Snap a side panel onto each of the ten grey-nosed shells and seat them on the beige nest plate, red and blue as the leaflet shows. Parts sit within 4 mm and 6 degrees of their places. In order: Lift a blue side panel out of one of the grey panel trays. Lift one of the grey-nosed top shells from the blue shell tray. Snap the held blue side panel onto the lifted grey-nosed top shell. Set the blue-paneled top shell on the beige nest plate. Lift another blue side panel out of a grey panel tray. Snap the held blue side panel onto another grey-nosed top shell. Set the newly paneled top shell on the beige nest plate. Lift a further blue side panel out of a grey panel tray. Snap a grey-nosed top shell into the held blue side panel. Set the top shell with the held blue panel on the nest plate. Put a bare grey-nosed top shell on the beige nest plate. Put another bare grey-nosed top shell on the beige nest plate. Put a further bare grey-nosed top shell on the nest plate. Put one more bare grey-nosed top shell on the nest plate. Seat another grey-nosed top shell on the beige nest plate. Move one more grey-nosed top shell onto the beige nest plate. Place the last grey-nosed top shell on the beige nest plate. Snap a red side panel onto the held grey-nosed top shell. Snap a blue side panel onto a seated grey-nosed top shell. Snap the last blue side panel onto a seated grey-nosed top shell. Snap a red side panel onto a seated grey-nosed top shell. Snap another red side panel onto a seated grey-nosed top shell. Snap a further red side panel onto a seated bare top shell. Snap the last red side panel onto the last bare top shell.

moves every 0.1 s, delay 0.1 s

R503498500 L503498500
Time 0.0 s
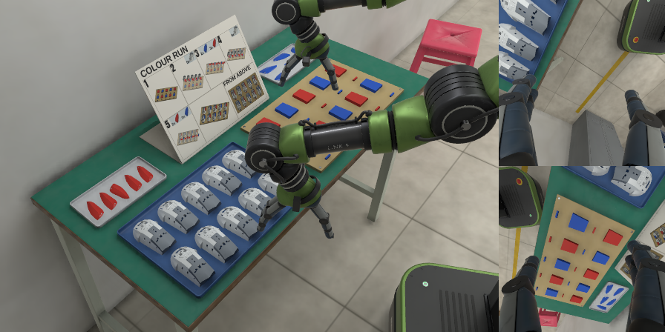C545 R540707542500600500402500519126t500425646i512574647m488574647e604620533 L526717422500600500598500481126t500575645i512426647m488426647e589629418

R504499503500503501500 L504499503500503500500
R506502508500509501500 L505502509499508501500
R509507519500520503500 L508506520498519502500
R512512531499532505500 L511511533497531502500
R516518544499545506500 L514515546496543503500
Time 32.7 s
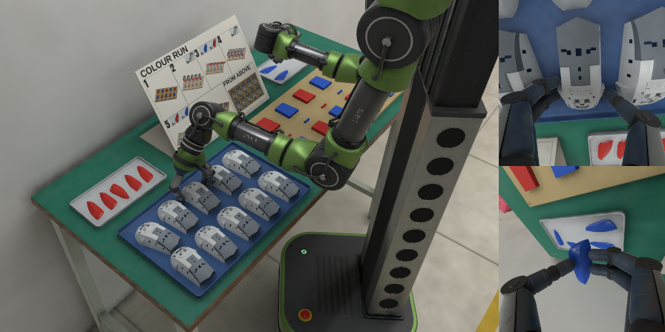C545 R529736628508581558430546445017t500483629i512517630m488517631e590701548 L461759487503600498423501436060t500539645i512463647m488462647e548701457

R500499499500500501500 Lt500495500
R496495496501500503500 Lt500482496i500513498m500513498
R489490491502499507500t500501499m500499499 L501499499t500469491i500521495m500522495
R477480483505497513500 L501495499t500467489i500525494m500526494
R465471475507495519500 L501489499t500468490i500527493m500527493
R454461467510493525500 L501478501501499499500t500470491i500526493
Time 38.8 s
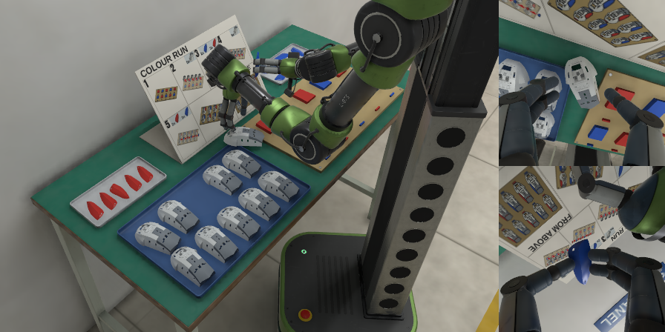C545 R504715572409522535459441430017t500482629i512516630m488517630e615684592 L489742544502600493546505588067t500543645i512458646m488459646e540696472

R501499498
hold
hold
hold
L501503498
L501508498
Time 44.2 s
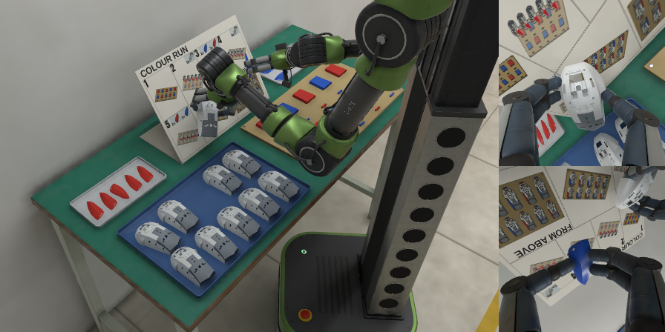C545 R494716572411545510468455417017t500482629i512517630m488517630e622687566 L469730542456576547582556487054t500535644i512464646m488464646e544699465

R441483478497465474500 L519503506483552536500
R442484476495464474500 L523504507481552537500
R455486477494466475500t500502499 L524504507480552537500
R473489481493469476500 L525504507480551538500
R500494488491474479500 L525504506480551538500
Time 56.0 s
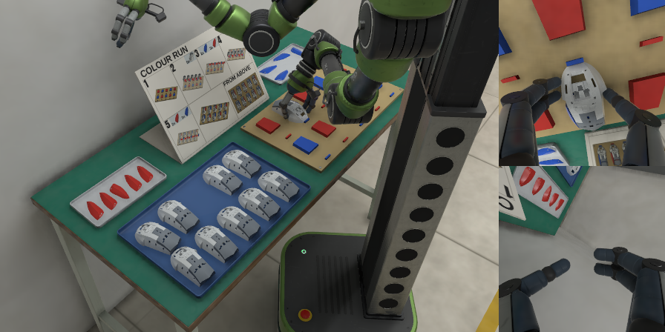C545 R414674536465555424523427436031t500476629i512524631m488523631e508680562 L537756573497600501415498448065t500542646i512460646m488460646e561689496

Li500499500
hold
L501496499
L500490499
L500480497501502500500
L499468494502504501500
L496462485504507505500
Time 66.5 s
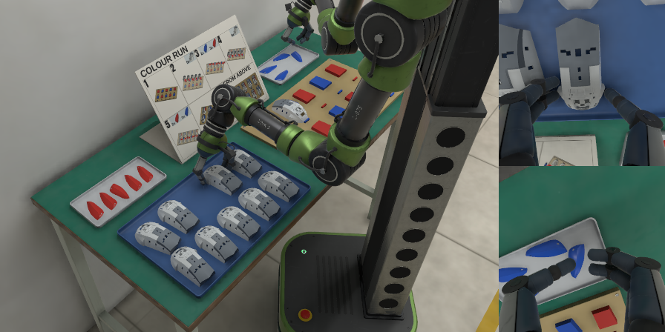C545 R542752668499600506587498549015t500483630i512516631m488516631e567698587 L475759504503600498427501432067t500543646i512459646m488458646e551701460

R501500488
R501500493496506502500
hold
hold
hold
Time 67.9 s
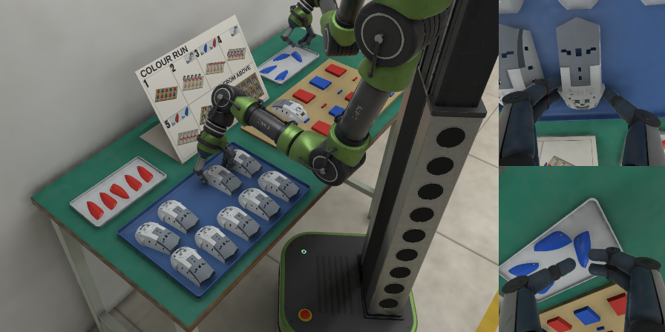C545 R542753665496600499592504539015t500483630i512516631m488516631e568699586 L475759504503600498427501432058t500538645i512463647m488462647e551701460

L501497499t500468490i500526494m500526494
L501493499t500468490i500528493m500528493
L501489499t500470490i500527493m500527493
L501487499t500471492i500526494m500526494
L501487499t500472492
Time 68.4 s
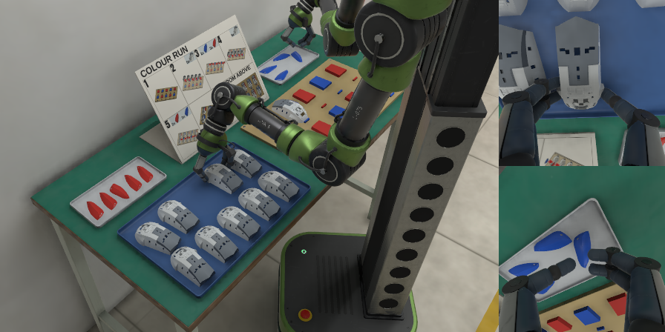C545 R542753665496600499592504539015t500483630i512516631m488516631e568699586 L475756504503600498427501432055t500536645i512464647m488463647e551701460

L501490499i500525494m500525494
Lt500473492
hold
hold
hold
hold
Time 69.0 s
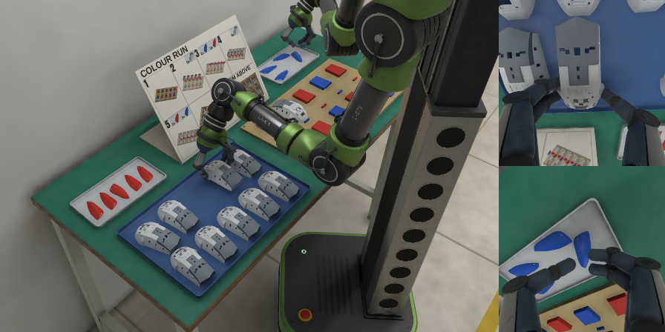C545 R542753665496600499592504539015t500483630i512516631m488516631e568699586 L475754504503600498427501432055t500536645i512464647m488463647e551701460

Rt500494500i500506500m500506500
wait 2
Ri500502500
R501502499
R501508499
R501515500500501500500
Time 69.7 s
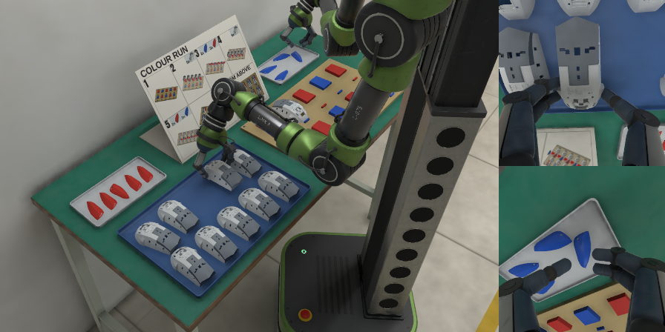C545 R542753665496600499592504539027t500477630i512522631m488522631e568699586 L475754504503600498427501432055t500536645i512464647m488463647e551701460

R501522500
R501525500
R501523500
R501518499
R501512499
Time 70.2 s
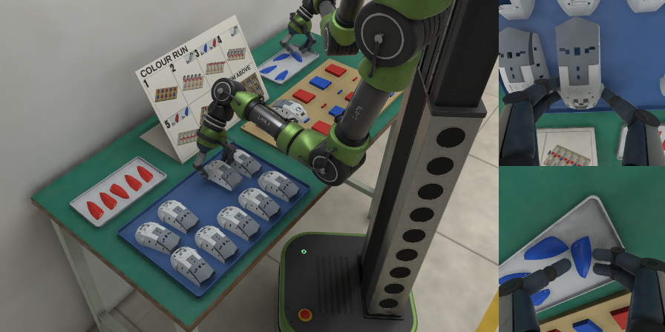C545 R542761665496600498592504539027t500477630i512522631m488522631e568698587 L475754504503600498427501432055t500536645i512464647m488463647e551701460

R501507499
hold
R501502499
hold
hold
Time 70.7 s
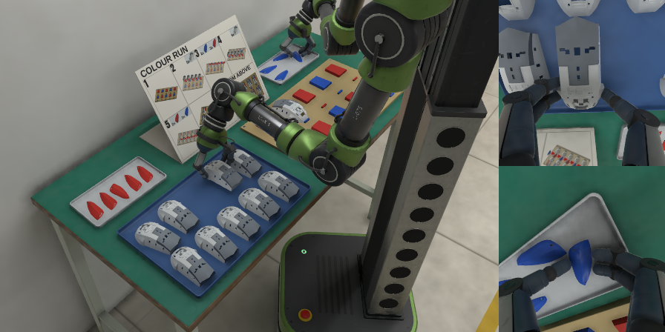C545 R542764665496600499592504539027t500477629i512521630m488521630e568698587 L475754503503600498427501432055t500536645i512464647m488463647e551701460

Rt500505500i500495500m500495500 Lt500474493i500524494m500524494
hold
Ri500495500
Rt500504500i500495500m500495500
Rt500501500i500499500m500499500
Rt500502499i500499499
R501500498
R501495498
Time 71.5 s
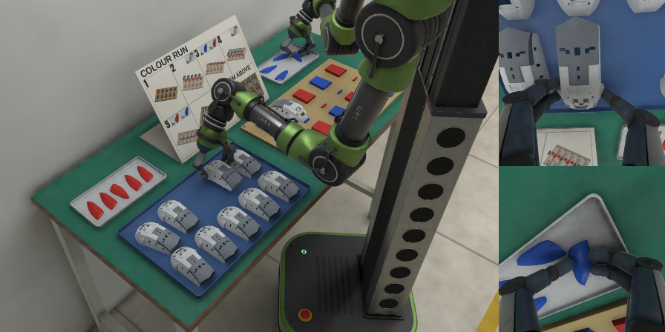C545 R542764665496600499592504539019t500481629i512518630m488518630e568698587 L475754504503600498427501432055t500536645i512464646m488463646e551701460

R502490501
R503485506500498500500
R506485514500496500500
R509489522500493500500
R511494529500491500500
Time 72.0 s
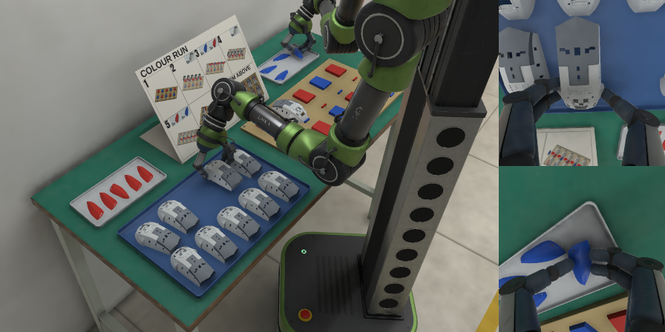C545 R543760668496600498591504542020t500481629i512518630m488518631e568697591 L475754503503600498427501432055t500536645i512464646m488463646e551701460

R512498532500490500500
R512501529500491500500
R510504523500493500500
R507506514
R504508507
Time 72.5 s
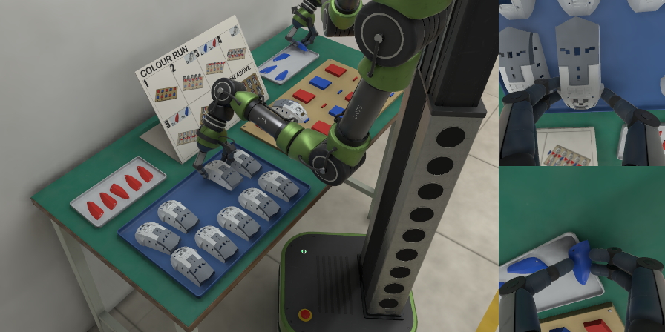C545 R547761679497600498586504551020t500481629i512518630m488518631e568691604 L475754504503600498427501432055t500536645i512464646m488463646e551701460

R502507502
R501505501
R500501500
R500497499
R500489499
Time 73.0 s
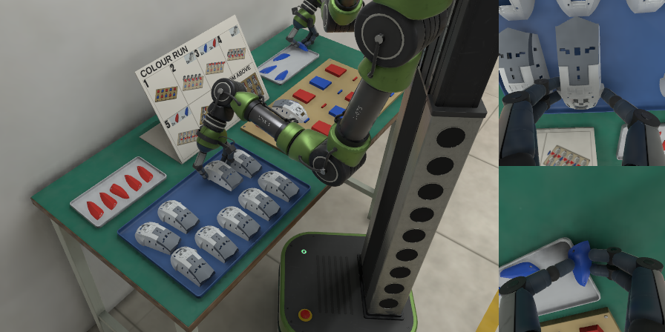C545 R547762680497600498585504552018t500482629i512517630m488518630e568690606 L475754503503600498427501432055t500536645i512464646m488463646e551701460

R501479499501500501500
R501470499501501502500
R501466498
R501468498501501502500
R501474499
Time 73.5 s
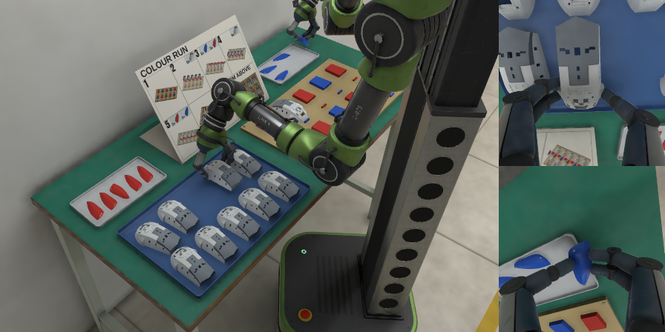C545 R547752680495600499586505551018t500482629i512517630m488518631e568691603 L475754504503600498427501432055t500536645i512464646m488463646e551701460

R501482499
hold
hold
hold
hold
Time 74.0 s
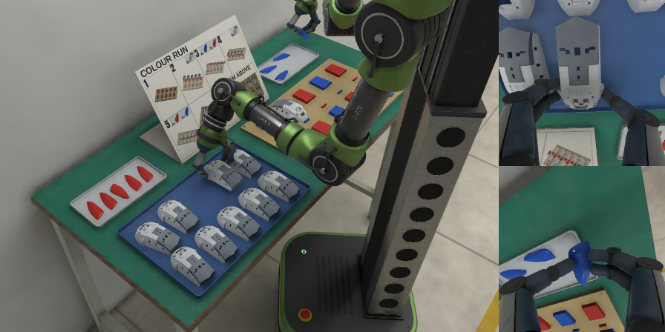C545 R547748680494600499586505551018t500482629i512517630m488518631e569691603 L475754504503600498427501432055t500536645i512464646m488463646e551701460

hold
R498497495503499501500 L501495499
R494495490508496501500 L501489499
R487490481515492502500 L501481499
R481485471523487503500 L501475499
R474480461530483505500 L501474499
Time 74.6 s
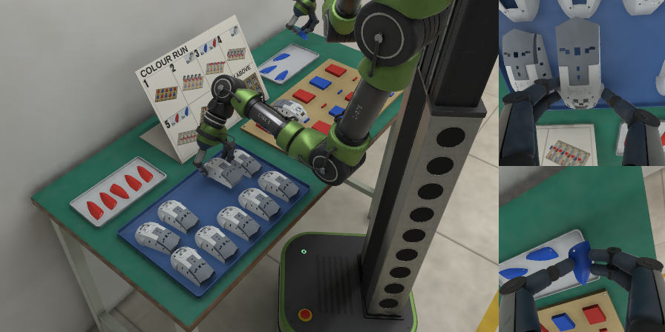C545 R544746676492599512582500557018t500482629i512517630m488518631e568696593 L475749504503600498427501432055t500536645i512464646m488463646e551701460

R470477454536480505500 L501477499
R467475451539478506500 L501484499
R466474450541477506500
R465474449541477506500
R466474449541476506500 L500498500
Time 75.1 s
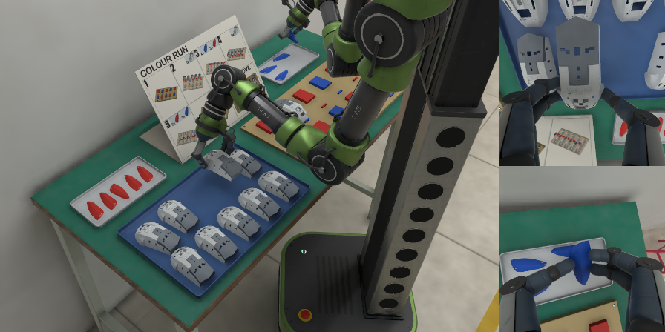C545 R531737659475581553565473571018t500482629i512517630m488518631e570703558 L475744504503600498427501432055t500536645i512464646m488463646e550701460

R468475449539474507500
R471476448537472508500 L501499499
R475477447534468509500 L502498497500502501500
R479479447532465510500 L504495493499505502500
R481479447529462510500 L509490485498513505500
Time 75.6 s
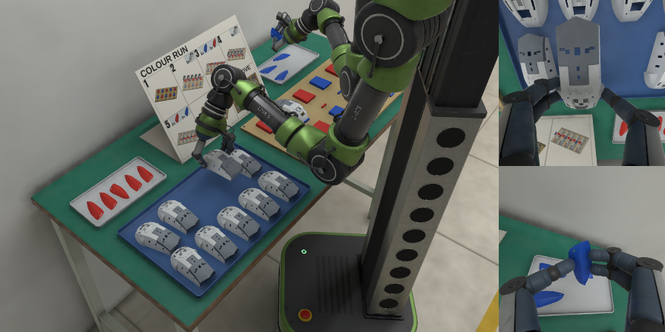C545 R519727639443545569541444572018t500482629i512517630m488518631e576699530 L475743503502600498426500433055t500536645i512464646m488463646e551701460

R482480447528460510500 L514483475496522508500
R482480447527458509500 L521476462494533511500
R483480446527458509500 L527469452492542515500
R483480446526458509500 L531467451490548517500
R482480447526458509500 L534468459488551519500
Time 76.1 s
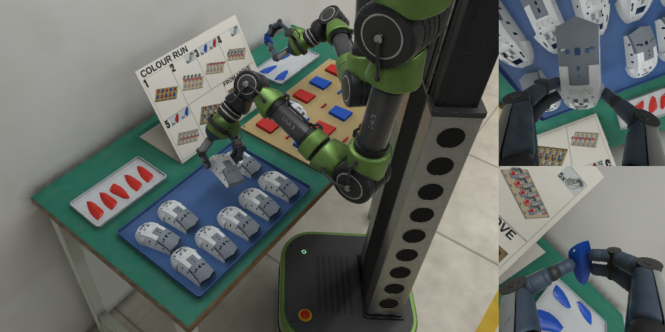C545 R511719618409516538512422562018t500482629i512517630m488518631e574696522 L482734490486599492406484471055t500536645i512464646m488463646e570703443

R482480448526457509500i500498499m500498499 L536476479485551520500
R481480449526457509500 L538485501483550521500t500474494m500524494
R481480450526457508500 L539495525480548522500
R479480449526458508500t500501500i500499500 L540503542479547523500
R479479449526458508500m500499500 L541508552478546524500
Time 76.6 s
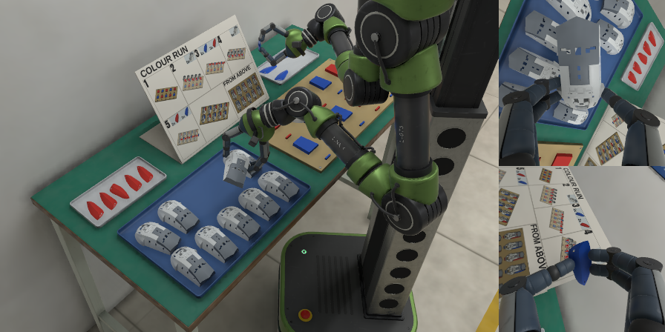C545 R504711597401500485495406532018t500482629i512517630m488517630e577698527 L496728490453588489417461540055t500536645i512464646m488464646e585696418

R479479449526458509500 L541511555478545524500
R479479449526458509500 L539511553480542522500
R480481449526458509500 L535510548482538519500
R483485449526458509500 L527508538486529515500
R488490448527459510500 L520506528490521511500t500475494m500522494
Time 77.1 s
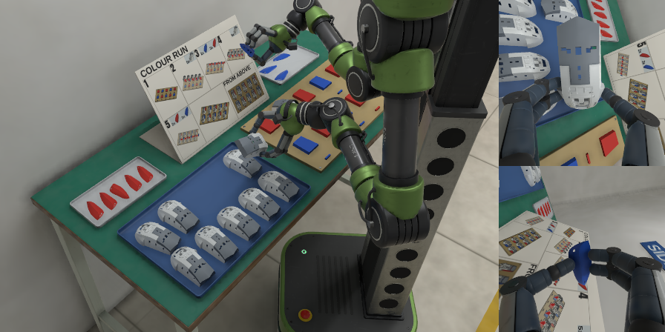C545 R496703575425503434499400496017t500482629i512517630m488517630e581700538 L509731510427569500463461584055t500536645i512464646m488464646e572695410

R494498448528460511500 L512504517494513506500i500522495
R500504447529461512500 Lm500522495
R504509447529461513500
R506511446530462514500
R508512446530462514500 Lt500481495i500516497m500513498
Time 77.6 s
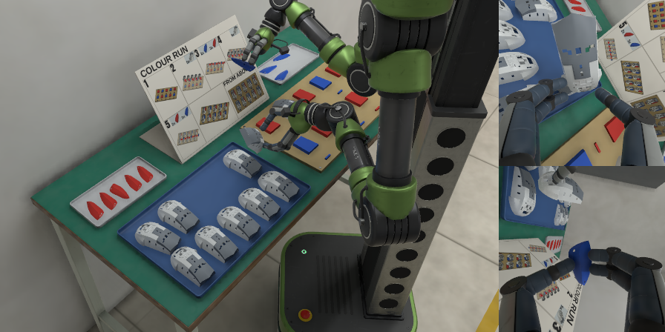C545 R497705554466525410527410465017t500482629i512517630m488517630e584701546 L511732514424565505475464590017t500516641i512481643m488482642e570696411

R508513446530462514500 Lt500518505i500486504m500485504
R500499502499501500500
R498495519
Li500493501m500494501
hold
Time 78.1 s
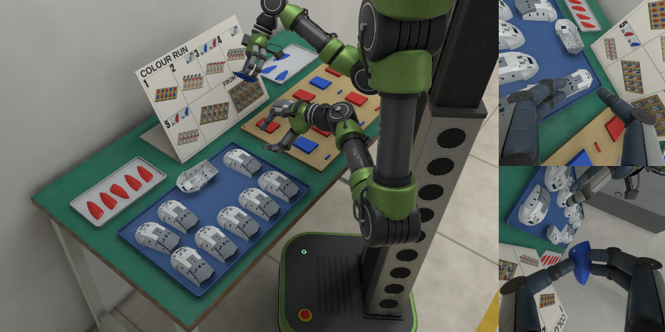C545 R497706549475533409535415460017t500482629i512517630m488517631e585701547 L511732514424565505475464590048t500533645i512468647m488468646e570696410

hold
hold
hold
hold
hold
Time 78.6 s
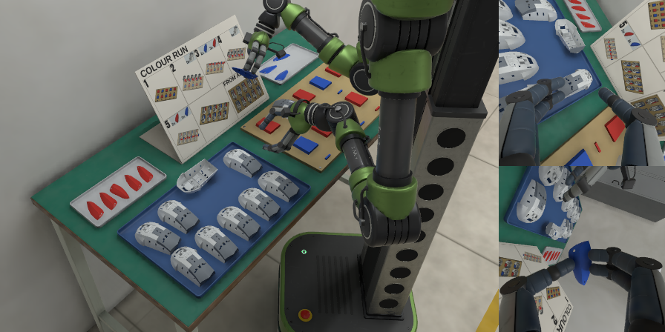C545 R497706550473531409533414461017t500482629i512517630m488517631e585701547 L511732514424565505475464590049t500534645i512467647m488467646e570696410

hold
hold
hold
hold
L495500496502496499500t500503500i500497500m500497500
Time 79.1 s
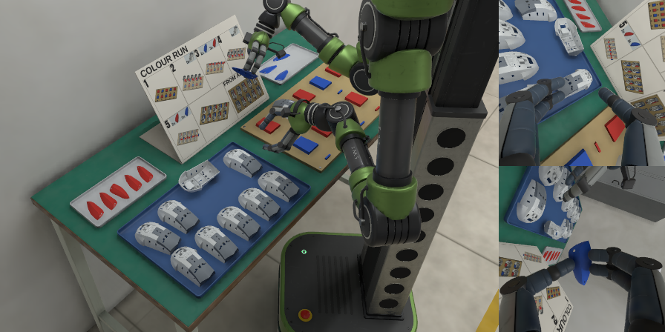C545 R497706550473531409533414461017t500482629i512517630m488517631e585701547 L511732514424565505475464590049t500534645i512467647m488467646e570696410

L488501490504491497500t500509500i500491500m500491500
L474503480508481494500
L461505469511471492500
L447507459515462489500
L438508452518455487500
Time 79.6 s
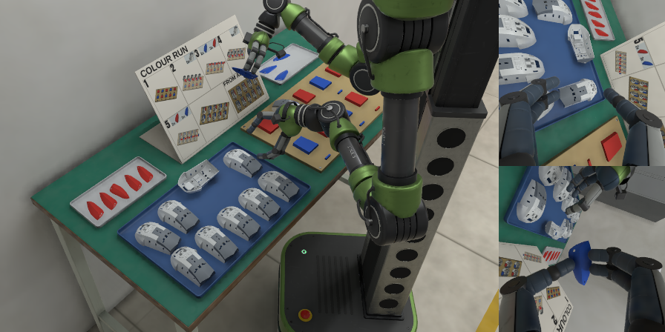C545 R497706550473531409533414461017t500482629i512517630m488517631e585701547 L501734506430571493450458576066t500542645i512459647m488459646e576697414

L432509447520451486500
L429509445521448486500
L428509443521448486500
L427509443521447485500
L427508442521447485500
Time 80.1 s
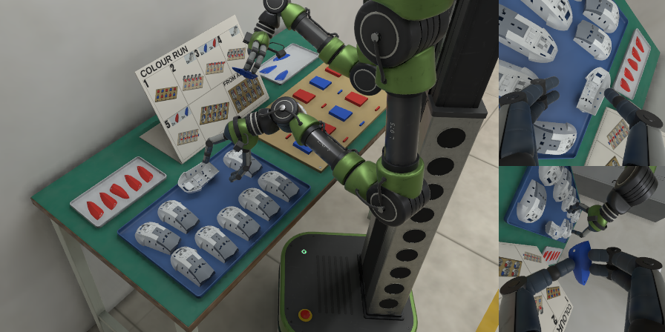C545 R497706550473531409533414461017t500482629i512517630m488517631e585701547 L475739484457587477410459514067t500542645i512459647m488459646e578702435

L427508441521448485500
L427508441520448485500
L428508441520449485500
L432507444519451486500
L439506449517456488500
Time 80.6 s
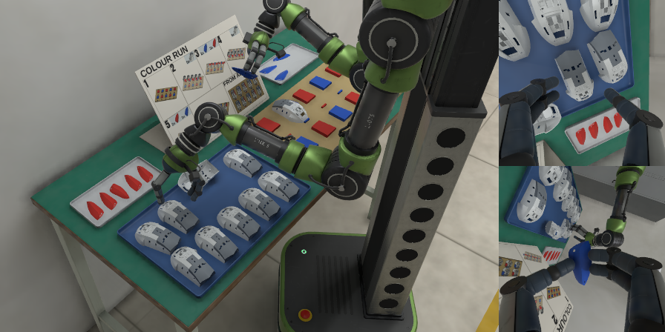C545 R497706550473531409533414461017t500482629i512517630m488517631e585701547 L448743462491599485419484444067t500542645i512459647m488459646e549702453

L453503460513466490500
L467502471509476493500
L482500483505486496500
L492499491
L498499496501497500500
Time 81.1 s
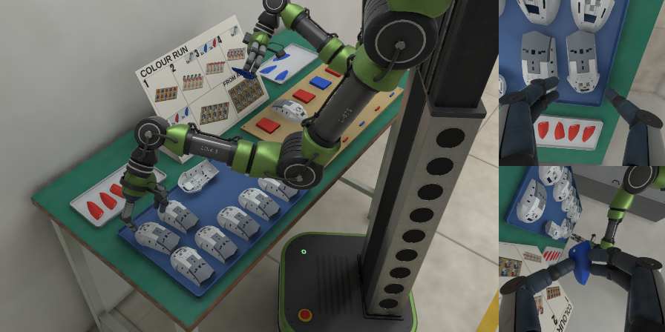C545 R497706550473531409533414461017t500482629i512517630m488517631e585701547 L435744451503600498441500419067t500542645i512459647m488459646e529696453

L500499499
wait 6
L501499501
hold
hold
hold
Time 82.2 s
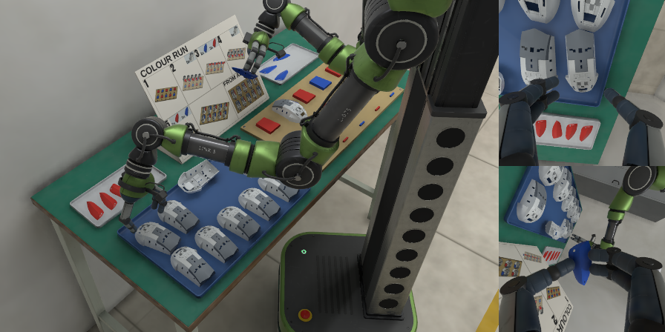C545 R497706550473531409533414461017t500482629i512517630m488517631e585701547 L435744451503600498442500419067t500542645i512459647m488459646e529696453

L501503500
L501507499
L501514499
L501520499
Ri500498499 L501526499
L501529499
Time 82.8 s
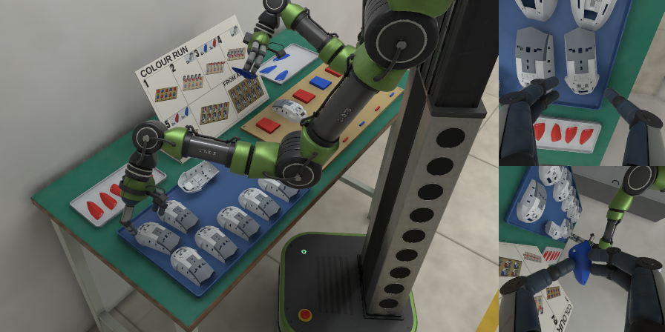C545 R497706550473531409533414461017t500482629i512517630m488517631e585701547 L435749450503600498442500419067t500542645i512459647m488459646e529696453

L501526499
L501521499
L501514500
L501509500
hold
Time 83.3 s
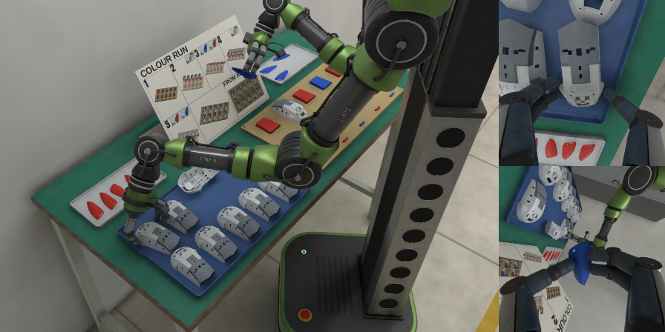C545 R497706550473531409533414461017t500482629i512516630m488517630e585701547 L435758450503600498442500419067t500542645i512459647m488459646e529696453

L501502500
Lt500501500
hold
hold
R497500501503503500500 Lt500496500i500504500m500504500
R492500504506506500500 Lt500495500i500505500m500505500
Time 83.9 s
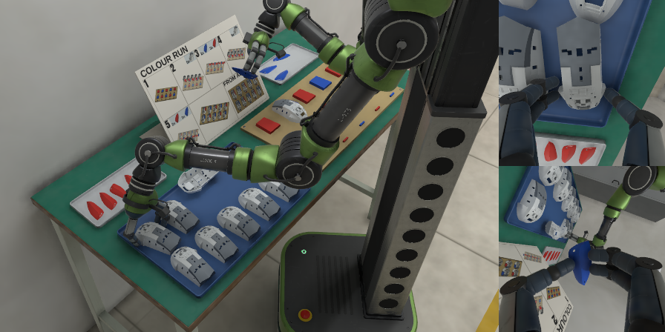C545 R497706550473531409533414461017t500482629i512516630m488517630e585701547 L435759450503600498442500419066t500542645i512459647m488459646e529696453

R482500508511511501500 Lt500495500i500505500m500505500
R473501513516516502500 Lt500495500i500504500m500504500
R462501517522522503500 L501496500t500483496i500512498m500513498
R456502520526527504500 L501492500t500472492i500521496m500522496
R454502520528530505500 L501483500t500473492i500521495m500522495
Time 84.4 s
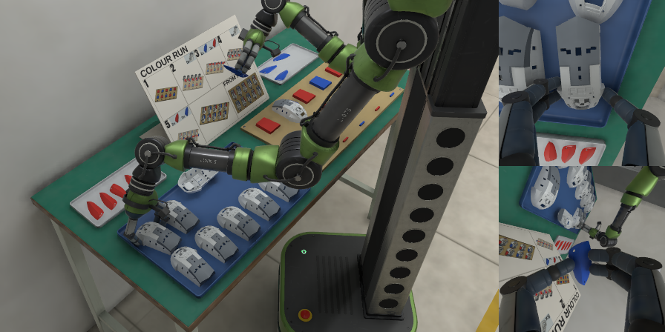C545 R487707554457546423525424440017t500482629i512516630m488517630e586701549 L435758450503600498442500419056t500536645i512463647m488463646e529696453

R458502518526531506500 L501473502501499500500t500477494i500521496m500521496
R473503509519532508500 L503464509504495499500t500482496i500517497m500517497
R490505499511533511500 L506460520508489499500t500485498i500514498m500514498
R512509486500533516500 L510464536515481498500t500488498i500512498m500512498
R527511477492532519500 L515472551521474497500t500489499i500511499m500511499
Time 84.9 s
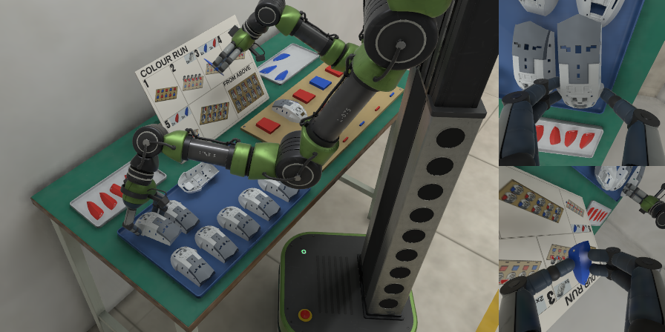C545 R474710559427557462500444417017t500482629i512516630m488517630e597699554 L436748454503600503447504415055t500536645i512463647m488463646e529695453

R529512473488527520500 L518480565527468496500t500489499
R521512475488521518500 L521487573530463495500m500510499
R505512480491514513500 L521490578532460495500t500489499i500509499m500509499
R491512486494509508500 L522493580533459494500t500490499m500508499
R485509491 L523493580533459495500i500508499
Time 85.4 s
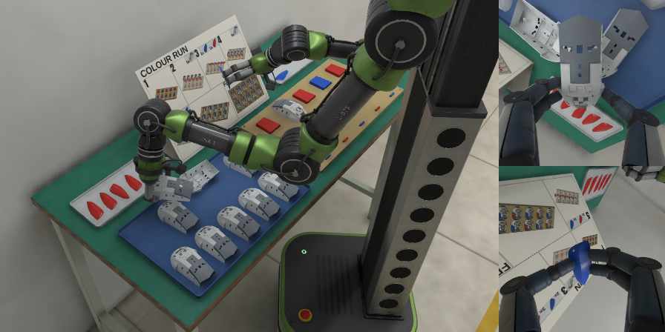C545 R481714551408535482488433427017t500482629i512516630m488517630e613692568 L442740481496592539489538408056t500537645i512464647m488464647e529696456

R486507494498502502500 L524493580533459494500t500491499i500507499m500507499
R491503496 L526492577532459492500
L526491574531459489500
L527489566527459482500t500492499
L527487558524460474500
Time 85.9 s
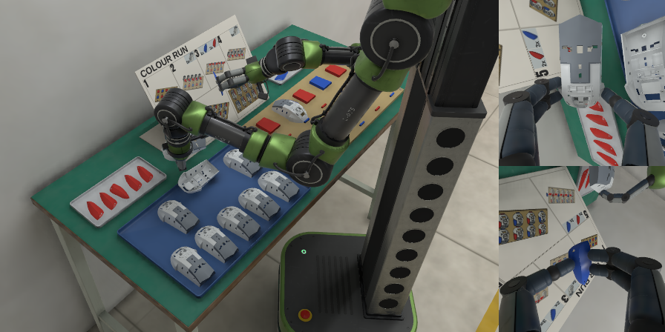C545 R476716549407533484488431429017t500482629i512516630m488517630e609694568 L450737512473570566537570440056t500537646i512464647m488464647e539699457

L527485548521461465500
R501500500 L527484539520463458500
L527482534519464454500
L528481531518466453500
L526482529517469455500
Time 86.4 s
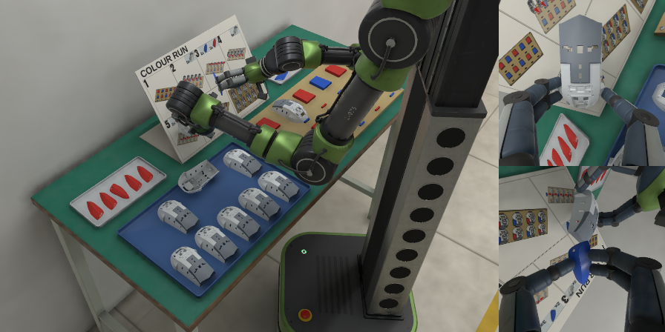C545 R476716549407533484488431429017t500482629i512516630m488517630e609694568 L459731530469565569586550491056t500537646i512464647m488464647e539699459

L524484526515472459500
L519488520512478468500
L514491514509485477500
L508495507506491486500
L505497503
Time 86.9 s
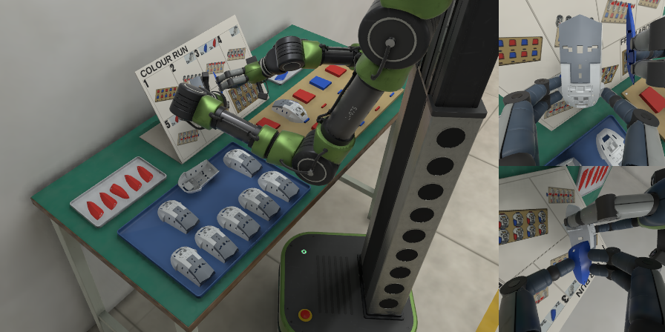C545 R476716549407533484488431429017t500482629i512516630m488517630e609694568 L467726539477565572596505526056t500537646i512464647m488464647e541699458

hold
hold
hold
hold
R497500499500501500500 Lt500484497i500513498m500512498
R493502498500502499500 Lt500473492i500521495m500521495
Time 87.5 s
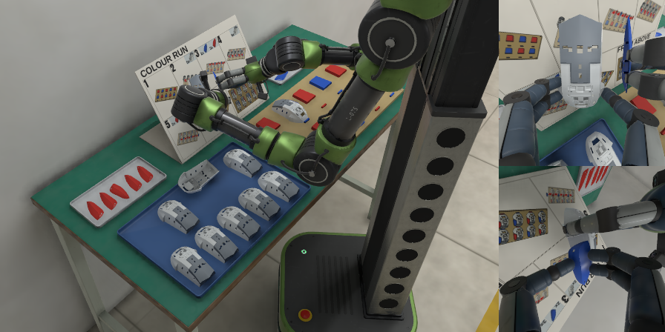C545 R476716549407533484488431429017t500482629i512516630m488517630e609694568 L467725540478565573596501529055t500537645i512464647m488464646e541699458

R487503497500503499500 Lt500467489i500526493m500526494
R484504496500503499500 Li500527493m500526493
R484504496 Lt500468489i500528492m500527493
R486503496500501499500
R488503496t500502499i500499500
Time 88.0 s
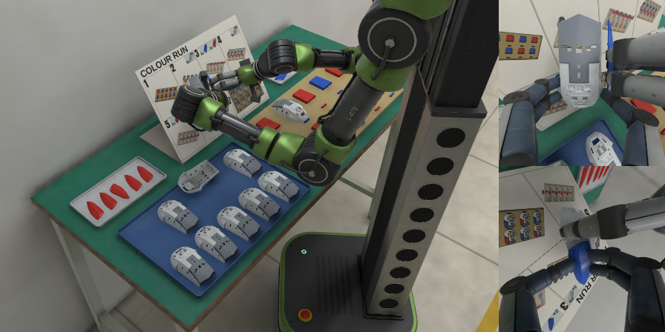C545 R470718548407534487485431429017t500482629i512516630m488517630e602697567 L467726540478565573596501529053t500535645i512464647m488464646e541699458

R490502497500500499500
R492502497
R494501497500499499500
R498500498500500500500
R502500499500501501500 Lt500471491i500531492m500530492
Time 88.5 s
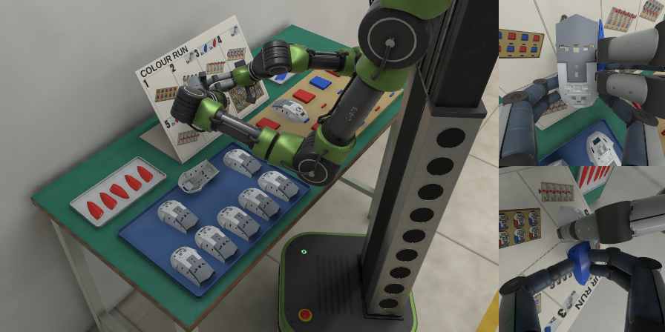C545 R468719547407535487484431429017t500482628i512516630m488517630e599698566 L467726539477565572595500530053t500532644i512462647m488463646e541699458

R505499500500501502500
R506499501500501502500
R505499501500501502500
hold
hold
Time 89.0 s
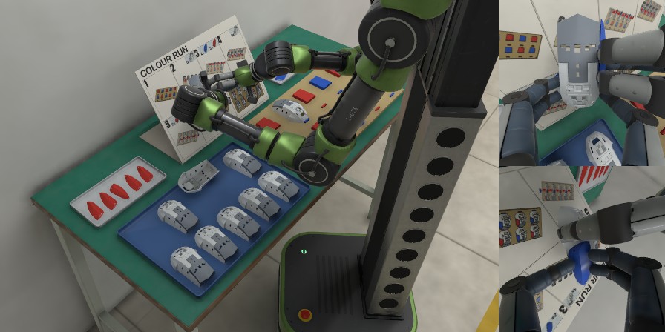C545 R469718548406533488485431430017t500482629i512516630m488517630e601697567 L467726540478565573596500529053t500534644i512463647m488464646e541699458

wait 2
Rt500501500i500499500 Lt500476493i500524494m500523495
Rt500500499i500499500m500499500 Lt500480495i500520496m500519496
Rt500498500i500502500m500502500 Lt500484497i500517497m500517497
Rt500497500i500503500m500503500 Lt500486497i500515497m500515497
Rt500496500i500505500m500505500 Lt500487498i500514498m500514498
Rt500495500i500507500m500506500 Lt500488498m500513498
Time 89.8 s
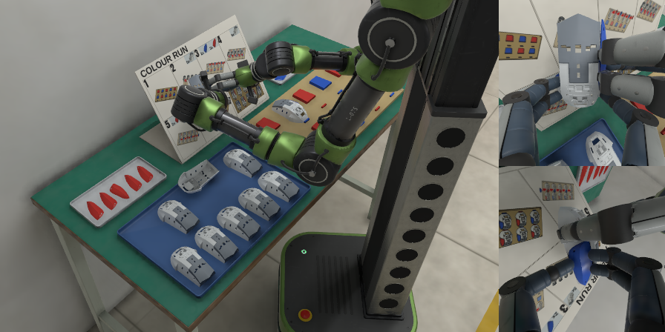C545 R470718548406533488485431430021t500480629i512518630m488519630e601697567 L467725540478565573596501529054t500535645i512463647m488464646e541699458

Ri500507500m500506500
Ri500506501m500503501 Lm500512498
R504499500i500501500m500501500 Li500513498
R508497501 Lt500488498
R515494503500501501500t500500501m500499500
